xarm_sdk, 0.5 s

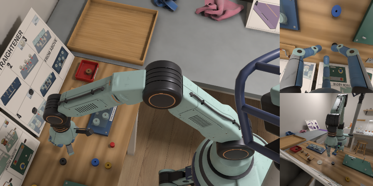R 526 -48 81, 1 0 -100, 57 82 0, 30, tips 0 -23 146, 20 12 146, -20 12 146. Base. Camera 327 500 1242, -5 -55 -83, -100 2 4
arm.set_servo_cartesian([526.2, -47.7, 80.6, -180.0, 0.4, 145.0])
arm.set_gripper_position(180)
arm.move_thumb(0.0, -23.1, 145.7)
arm.move_index(19.8, 11.7, 145.8)
arm.move_middle(-19.9, 11.7, 145.9)
base.move(0.0, 0.0, 0.0)

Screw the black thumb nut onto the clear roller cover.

arm.set_servo_cartesian([546.8, -13.2, 52.6, -180.3, 0.3, 159.0])
arm.set_gripper_position(200)
arm.move_thumb(0.0, -25.1, 146.4)
arm.move_index(21.4, 12.5, 146.7)
arm.move_middle(-21.8, 12.7, 146.7)
